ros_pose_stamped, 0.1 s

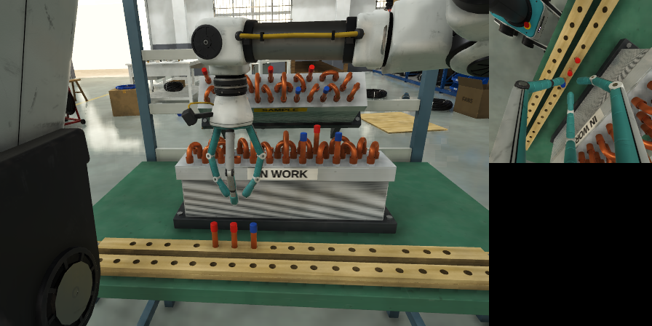R 446 -104 116, 0 0 -100, 100 -1 0, 30, tips 0 -21 199, 18 11 199, -19 11 200. Base. Camera -121 -179 405, 93 9 -36, 8 -100 -3
pose: {position: {x: 0.4459, y: -0.1042, z: 0.1161}, orientation: {x: -0.709, y: -0.705, z: 0.002, w: 0.001}}
gripper: {position: 0.0300}
thumb: {thumb_x: 0.0000, thumb_y: -0.0212, thumb_z: 0.1993}
index: {index_x: 0.0185, index_y: 0.0109, index_z: 0.1993}
middle: {middle_x: -0.0186, middle_y: 0.0109, middle_z: 0.1996}
base: {forward: 0.0000, left: 0.0000, turn_left: 0.000}

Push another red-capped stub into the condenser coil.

pose: {position: {x: 0.4398, y: -0.0979, z: 0.0750}, orientation: {x: -0.709, y: -0.705, z: 0.000, w: 0.001}}
gripper: {position: 0.0302}
index: {index_x: 0.0182, index_y: 0.0107, index_z: 0.1992}
middle: {middle_x: -0.0183, middle_y: 0.0107, middle_z: 0.1995}
